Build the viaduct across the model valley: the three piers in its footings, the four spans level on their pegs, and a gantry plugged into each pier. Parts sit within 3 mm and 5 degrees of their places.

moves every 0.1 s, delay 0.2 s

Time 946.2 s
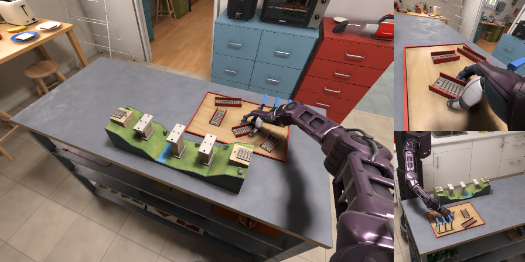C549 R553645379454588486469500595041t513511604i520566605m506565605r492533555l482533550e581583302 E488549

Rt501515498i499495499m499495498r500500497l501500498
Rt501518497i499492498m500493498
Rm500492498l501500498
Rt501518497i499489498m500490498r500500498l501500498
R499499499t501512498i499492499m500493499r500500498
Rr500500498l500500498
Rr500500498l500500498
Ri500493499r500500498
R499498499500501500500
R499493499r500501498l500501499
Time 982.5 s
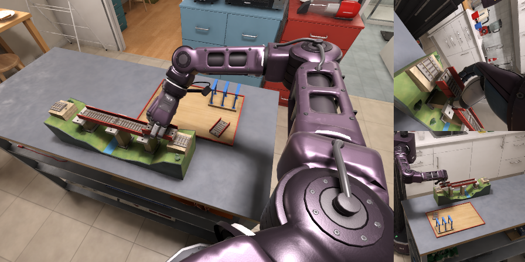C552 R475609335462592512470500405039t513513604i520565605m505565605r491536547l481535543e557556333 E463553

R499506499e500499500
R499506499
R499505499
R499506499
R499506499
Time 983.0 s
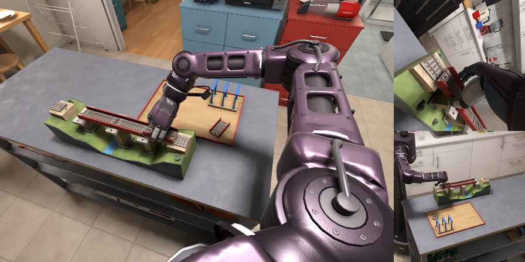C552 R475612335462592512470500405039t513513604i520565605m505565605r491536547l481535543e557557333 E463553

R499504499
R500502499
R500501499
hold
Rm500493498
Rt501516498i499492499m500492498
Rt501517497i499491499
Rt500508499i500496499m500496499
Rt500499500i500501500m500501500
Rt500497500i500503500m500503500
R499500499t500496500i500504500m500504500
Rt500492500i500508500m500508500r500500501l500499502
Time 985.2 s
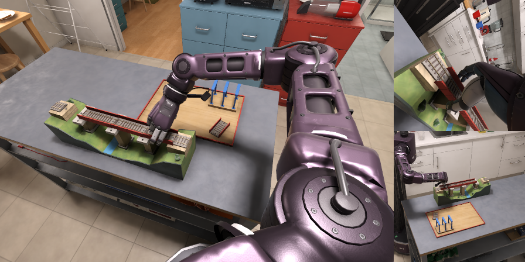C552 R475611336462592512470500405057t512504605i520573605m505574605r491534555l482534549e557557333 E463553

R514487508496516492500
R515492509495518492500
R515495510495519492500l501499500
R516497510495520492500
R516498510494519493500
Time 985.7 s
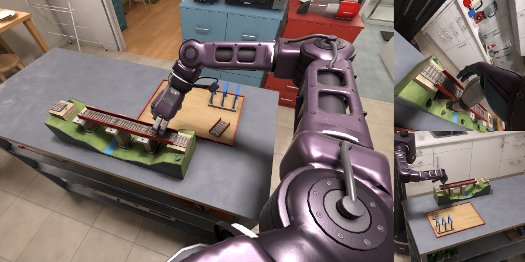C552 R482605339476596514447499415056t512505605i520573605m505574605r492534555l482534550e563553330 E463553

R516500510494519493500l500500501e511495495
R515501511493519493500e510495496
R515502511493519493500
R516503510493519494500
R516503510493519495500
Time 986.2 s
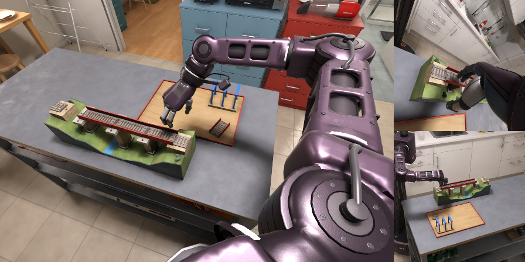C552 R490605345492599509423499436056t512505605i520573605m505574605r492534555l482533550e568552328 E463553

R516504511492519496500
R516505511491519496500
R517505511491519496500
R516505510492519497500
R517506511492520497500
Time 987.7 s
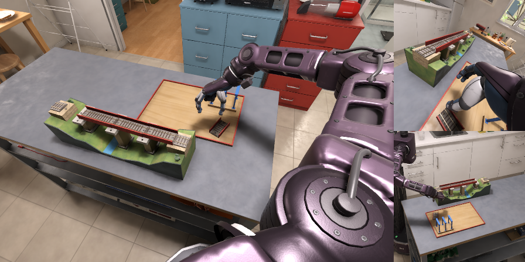C552 R515616361490594467404499527056t512505605i520573605m505574605r492534555l482533550e579555320 E463553

R517524510492519504500
R516528509493518504500
R513529507495514503500
R508526504497509502500
R504521502498505501500
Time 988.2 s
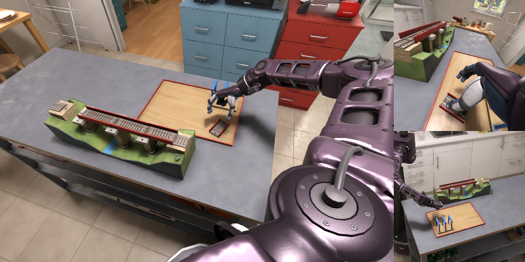C552 R523627365473588460417500555056t512505605i520573605m505574605r492534555l482533550e580559319 E463553

R501514501
R500507500
hold
hold
R499500499
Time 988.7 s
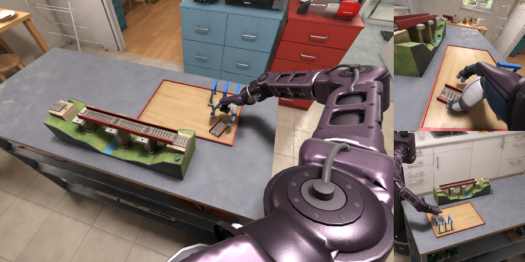C552 R524635366469586460420500561056t512505605i520573605m505574605r492534555l482533550e578562320 E463553

R499507499
R499515499
R499520500
R499520500e492516502
R499515499e495514500
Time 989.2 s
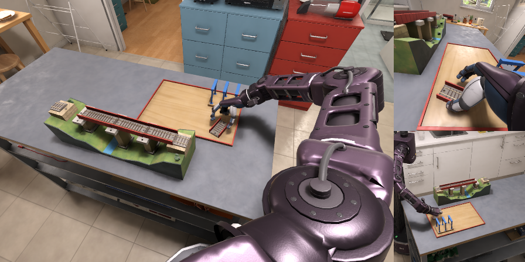C552 R524640367469586460420500560056t512505605i520573605m505574605r492534555l482533550e576564321 E463553

R500511498e498512498
Re499505499
hold
hold
hold
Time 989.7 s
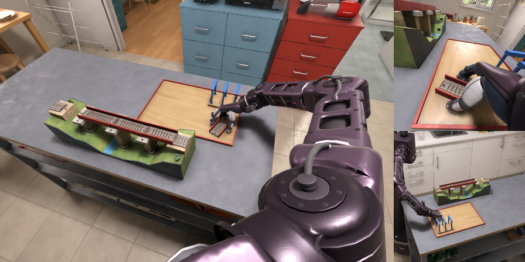C552 R525644367469586460420500561056t512505605i520573605m505574605r492534555l482533550e575568321 E463553

Rt500512500i500488500m500488500
hold
Rt500511500i500489500m500488500
Rt501502500i499499500m500500499
Rt501509499i499497499m500498499r500500498l500500498
Rt502517497i499494498m500495498
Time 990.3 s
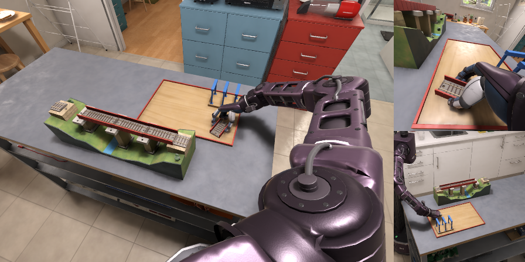C552 R525644367469586460420500561041t512512605i520565606m506565606r492534555l482533550e575568321 E463553

Rt501518496i499492498m499494498r500500497l501500498
Rt501519496i499489498m499491498l501500498
Rt500512498i499491499m499493499r500500498
Rm500493499r500500498l500500498
Rr500500498l500500498
Ri500492499m500494499r500500498
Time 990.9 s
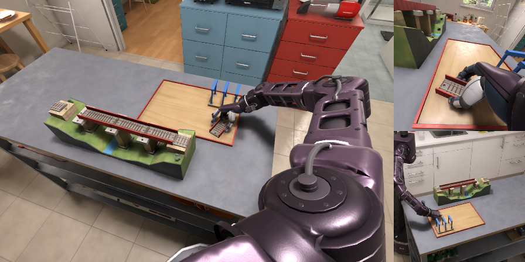C552 R524644367469586460420500560039t513514604i520565605m505566605r492534552l482533547e575568321 E463553

hold
R499500499r500500498l500501498
hold
hold
R499495499
R498487499500501500500r500501499l500501499
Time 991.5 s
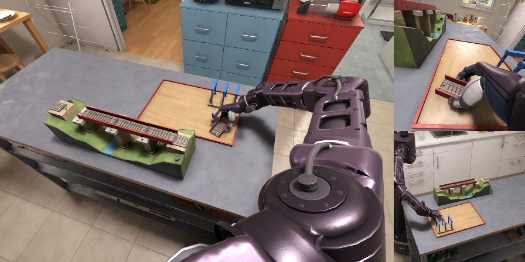C552 R524644367469586460420500561039t512513604i520565605m505565605r492534549l482534544e575568321 E463553

R492473499500503500500
R485462499500504500500
R473458498500507500500t501514498r500501499
R463459497500510500500t501516497i499491499m500493499
R455464497500513500500t501518497i499490499m500492499
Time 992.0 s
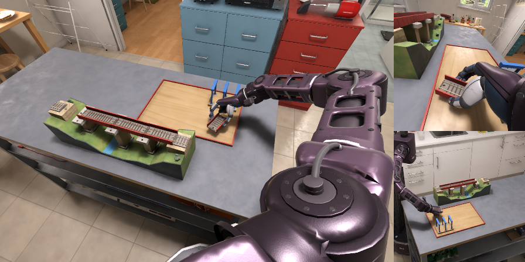C552 R519632367468586461424500565039t512513604i520565605m505566605r492535547l482535543e579562319 E463553

R450467497500515500500t501519496m500491498r499501500
R446472496500515501500t502519496
R444475495500516501500
R444478495500516501500
R443479496500517500500
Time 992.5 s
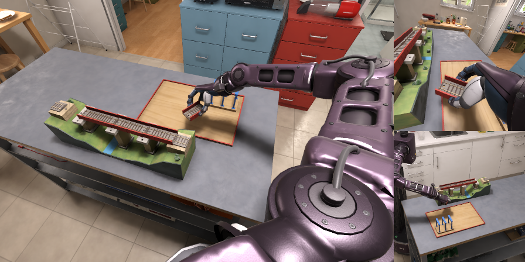C552 R496617366460586470441500580039t512514604i520565605m506565605r491536547l482535543e577557322 E463553

R443482496500517500500e468505519
R442483496500517501500
R442486496500517501500
R442486497501518501500
R441488496501518500500
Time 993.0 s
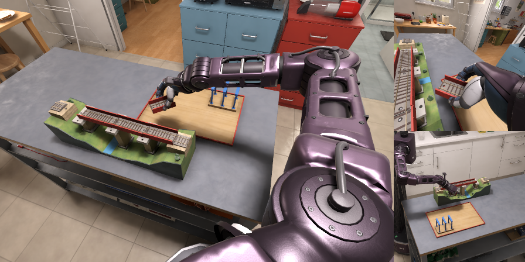C552 R468609364453586482464500593039t512514604i520565605m506565605r491536547l482535543e561559331 E463553

R441489496500518500500
R441491495500517500500e434503510
R441492495500517500500e432499505
R441493495501517500500e429497499
R441494495501517500500e428499492
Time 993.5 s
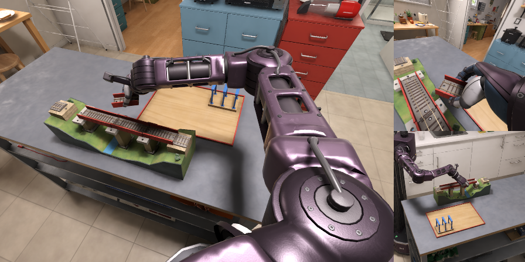C552 R440603363450586496492500600039t512514604i520565605m506565605r491536547l482535543e532561337 E463553

R441496495501518500500e426498485
R441499495500517500500
R444501495500516500500
R449504495500515500500
R460507496501512500500
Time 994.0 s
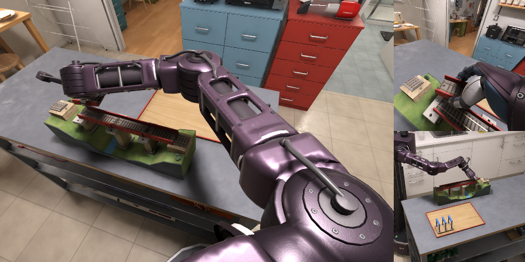C552 R412603362450586510520500598039t512514604i520565605m506565605r491536547l482535543e497561329 E463553

R472509497501509500500
R486509499
R494507499
R499504500500501500500t503516497i499491498m499493498
Rt503513498i499492499m499494499
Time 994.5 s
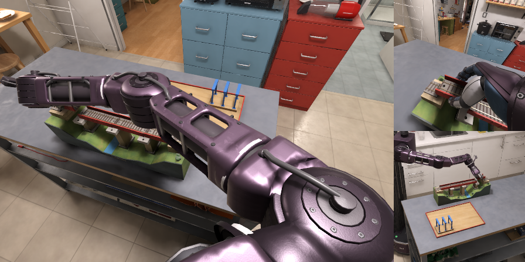C552 R399606362452586516532500595039t512514604i520565605m506565605r491536547l482535543e479563316 E463553

hold
Rt501513498
hold
R501500499
R501500499501500500500
R500502498502499499500
R500504498502498498500
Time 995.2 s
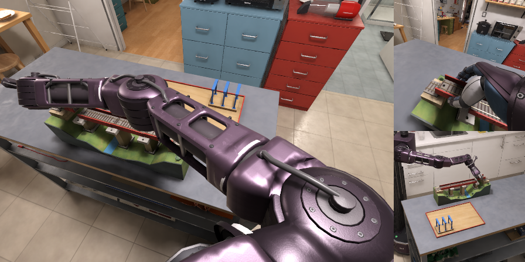C552 R399607362452586517533500594039t514513604i520565605m505565605r491536547l482535543e479564316 E463553

R500505498
R500506499t499513498
R500506499
R501506499
R501505498
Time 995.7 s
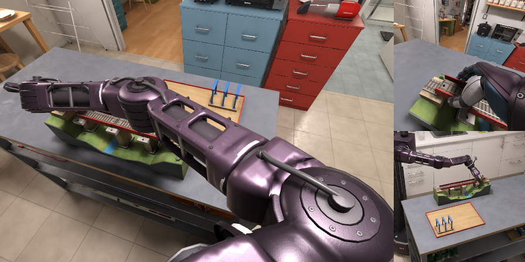C552 R399609362453587517531498595039t513513604i520565605m505565605r491536547l482535543e478565315 E463553

R501506498
R501506498
R501506499
R500504499
R500504499t501514498
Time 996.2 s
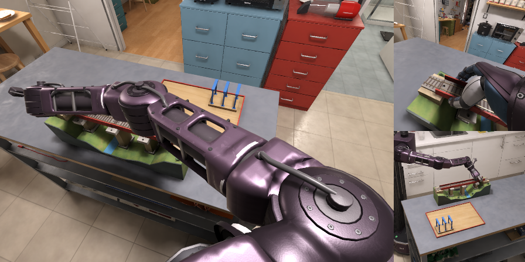C552 R400612361453587517531498595039t512513604i520565605m505565605r491536547l482535543e479567315 E463553

R500502499t500513498
hold
Rt500515497m500493498
Rt500517497i500491499
Rt500519496i499490498m500492498
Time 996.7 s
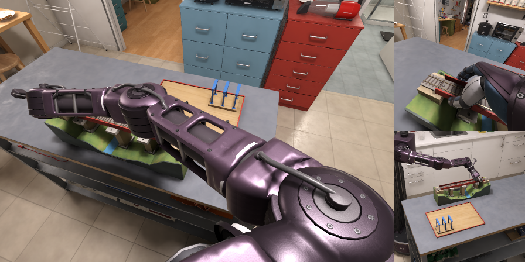C552 R400614362453587517531498595040t513512605i520565606m506565605r491536547l482535543e478567315 E463553

Rt500514498i499492499m500494499
Rt500505500i499497500m500498500
Rt500499500i500501500m500501500
Rt500497500i500503500m500503500
Rt500495500i500505500m500505500
Rt500493500i500507500m500507500r500500501l501498502
Rt500495500i500505500m500505500r500498505l501498503
Rt500498500r500499505l500498505
Rr501499505
R500498499r501500504l500500503
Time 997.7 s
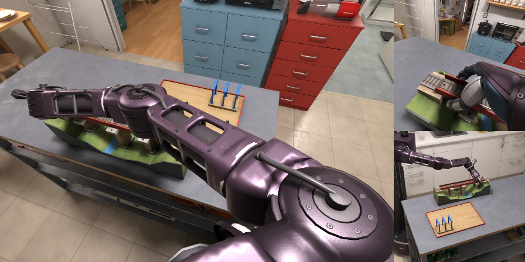C552 R400614362453587517531498595054t513506605i520573606m506573605r491534550l482533545e478567314 E463553

R500497499r500500505
R500492499r500500505l501500501
R502486500500499500500r500500505l501500501
R511478503500496498500r500500501e517486518
R524475508499491496500r500500498l500500501e532484530
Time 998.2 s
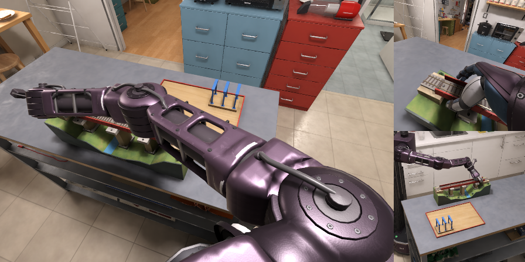C552 R400612362454587517531498595054t513506605i520573606m506573605r492534557l482533549e479566315 E463553

R538478514498486494500e547485537
R548483518498482492500e558487537
R553489520498480491500e558487533
R553492520499480490500
R552494519499480490500
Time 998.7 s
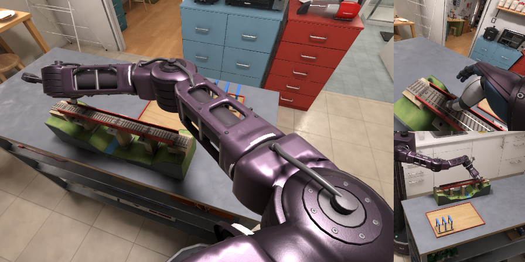C552 R415604367459591507512497599054t513506605i520573606m506573605r492534556l482533550e500560331 E463553

R552495519500480490500
R552497519501480491500
R552498519502480491500
R551499519502480491500e546491503
R551500518502480491500
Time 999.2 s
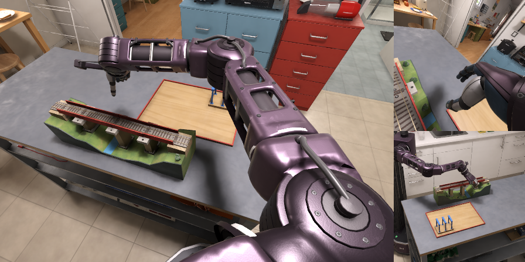C552 R440601377473596496479498598054t513506605i520573606m506573605r492534556l482533550e525556337 E463553

R551501518503481491500
R551502518504481491500
R551503518505481491500
R551504517505480492500
R551504517506480492500
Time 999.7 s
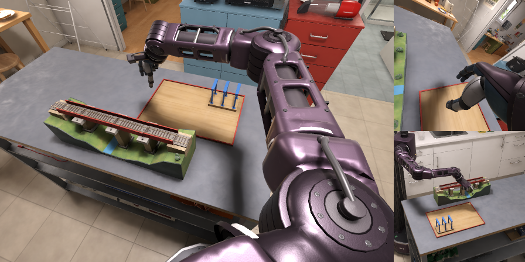C552 R465601386489599495448499586054t513506605i520573606m506573605r492534556l482533550e544554336 E463553

R552505518506480493500
R552506517507480493500e525501493
R551508517507480493500e521502493
R551509517507480494500e519504492
R551511517508481494500e517507492
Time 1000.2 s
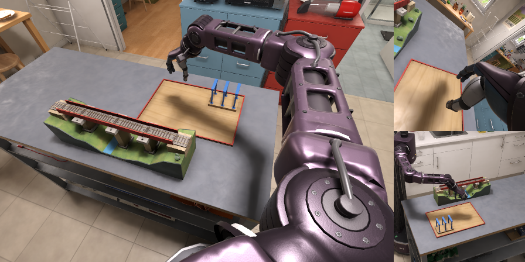C552 R491604395501600504423499564054t513506605i520573606m506573605r492534556l482533550e557555333 E463553

R550513516508481495500
R546515515508482496500
R537517511506486497500
R526516508505490497500
R514513504503494498500
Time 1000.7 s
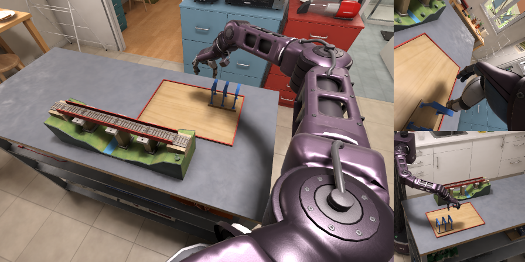C552 R514611404506598517407499537054t513506605i520573606m506573605r492534556l482533550e562559330 E463553

R506509501
hold
hold
hold
hold
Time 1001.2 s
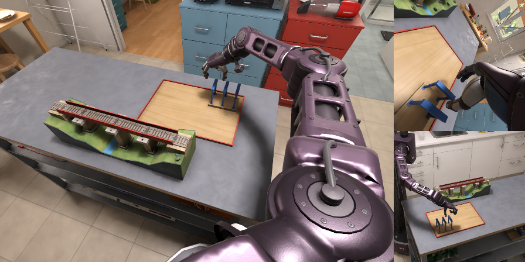C552 R520616406506598521405500531054t513506605i520573606m506573605r492534556l482533550e561562330 E463553

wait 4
R500501498t500512500i500489500m500488500
R500504498
R500508499t500511500i500489500m500488500
R499511499t500503499i500499499m500498499r500500499
R499513499t500509498i499496499m500495498r500500498l500500498
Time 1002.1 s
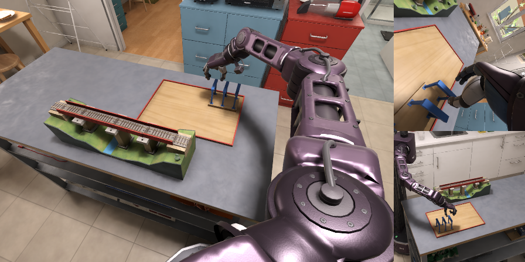C552 R520618406506598521405500531033t513516605i520562606m506561606r492534556l482533550e561562330 E463553

R499513498501500499500t500501500i500497500m500498500r500500499l500500499
R500511498t500506499i500494499m500495499r500500499
R500509498t500497501i500501500m500501501r500500501l500500501
R500507499t500499500i500501500
R499505499
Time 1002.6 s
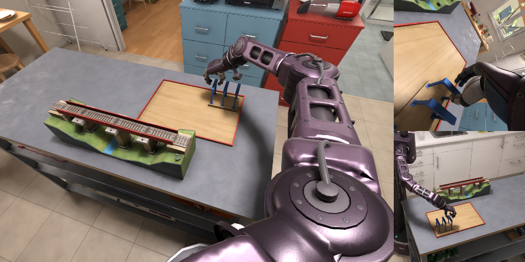C552 R520624406507597521405500531022t513522604i520557605m506557604r492534555l482533549e560565330 E463553

Rt500499500
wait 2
Rt500504500i500496500m500495500
hold
Ri500496500m500495500
Rt500503500i500496500m500495500
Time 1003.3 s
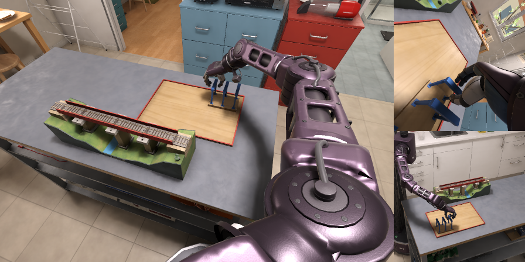C552 R520625406507597521405500531023t513521604i520558605m506557605r492534556l482533550e559566330 E463553

Rt500503500i500496500m500495500
Ri500496500m500495500
Rt500503500i500496500m500495500
Rt500503500i500496500
Rt499500500m500499499
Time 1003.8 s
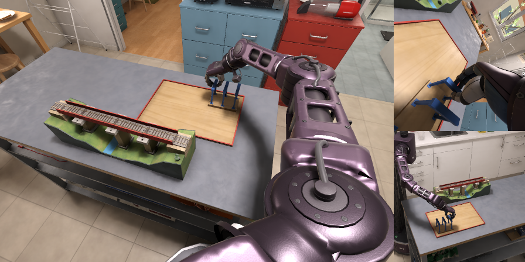C552 R520625406507597521405500531012t513526604i520551605m506549605r492534556l482533550e559566330 E463553

Rt500505498i500499499m499497498r500500499
Rt501511496i499497498m499494497r500500498l501500498
Rt502515495i499495498m499493497r500500497
hold
Rt501513496m500492496r500500498l501500498
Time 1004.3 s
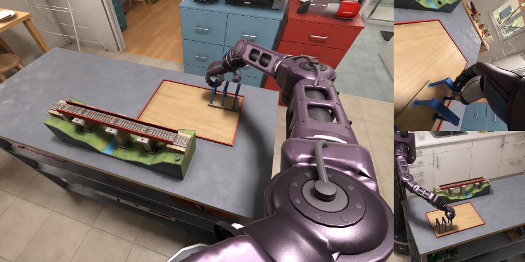C552 R520625406507597521405500531008t513528604i520549604m505548605r492534554l482533549e559566330 E463553

Ri499494498r500500498
Rr500500498l500500498
Rr500500498l500500498
hold
R500497498i499495498m499492497r500500498l500500498
R500493498
R499486498
R498478498r499501499l500501499
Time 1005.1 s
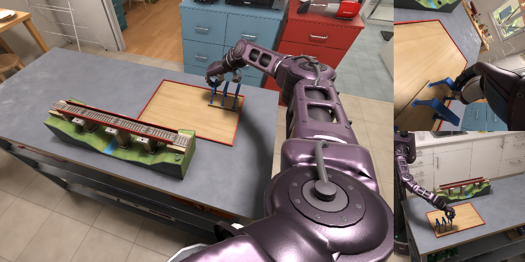C552 R520625406507597521405500531007t513528604i520548605m506548605r492533549l482533545e560565330 E463553

R492470495
R482461491e507481500
R469458486e504479501
R460461482r500501499l500501499e500481502
R454467479499499500500
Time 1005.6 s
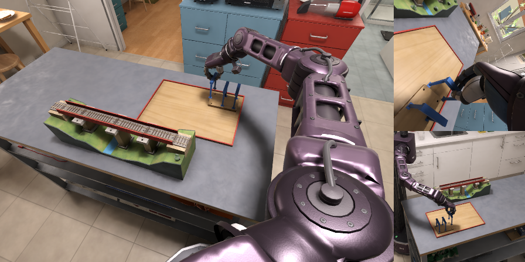C552 R515612404507597521405500531007t513528604i520548605m506547605r491534548l482534543e563558330 E463553

R450471478
R448475477
R447478476
R447481476
R446482475
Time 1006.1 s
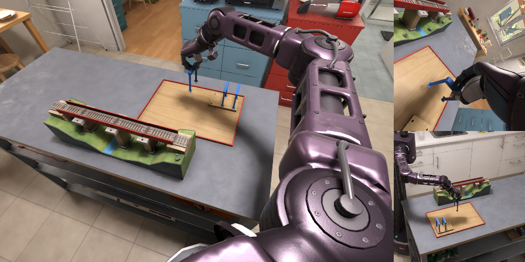C552 R493597394507598521405501530007t513528604i520548605m506547605r492535547l482535543e557553333 E463553

R445484475500499500500
R445486475e467489507
R445488476e465489506
R446489475e462491505
R445490475e459494503
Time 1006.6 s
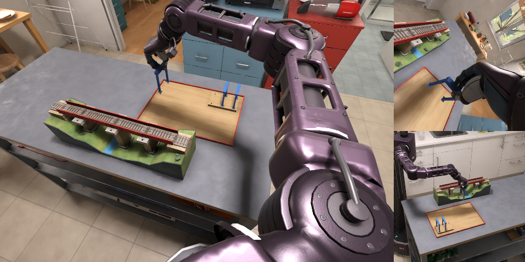C552 R467590383507598521404501529007t513528604i520548605m506547605r492535547l482535543e542549336 E463553

R445491475e456493501
R444492475501500500500
R445494475
R444495475501499500500
R444497474500499500500
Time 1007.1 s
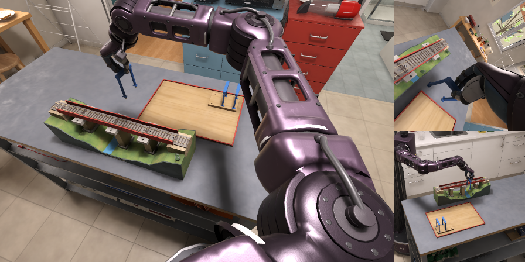C552 R441586372508598521404501529007t513528604i520548605m506547605r492535547l482535543e521545337 E463553

R446500475
R449503476e452497482
R457505480e459499482
R468507484
R480509490
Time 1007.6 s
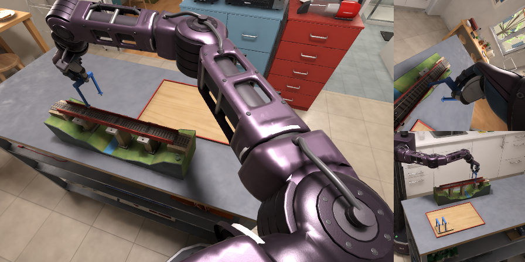C552 R415586361508598520404502529007t513528604i520548605m506547605r492535547l482535543e497545329 E463553

R489508494
R496506497
hold
R500500499
hold
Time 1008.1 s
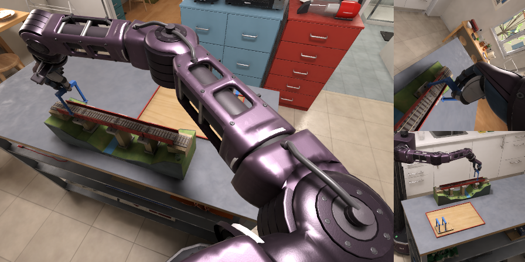C552 R408589358508598521404502529007t513528604i520548605m506547605r492535547l482535543e492547327 E463553

hold
R500500498
R500502498501499500500
R500504498502498500500
R500506498503497500500
R500506498
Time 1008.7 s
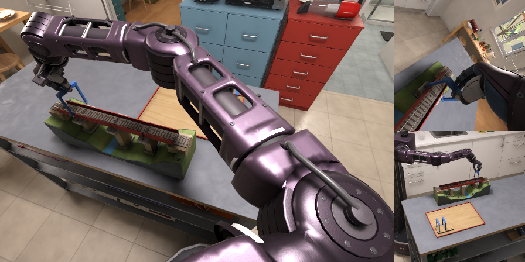C552 R408590358507597522404501527007t513528604i520548605m506547605r492535547l482535543e492547327 E463553

R500506499
R500505499t500513496i499496499m499492496r500501499
R500506499
R500506498
R500506498
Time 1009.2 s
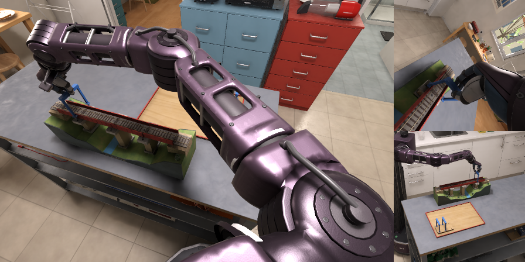C552 R408593358507597524403501526007t513528604i519549605m505547605r492536547l482535542e492549327 E463553

R500505498
R500506499
R500505499
R500504499
R500502498
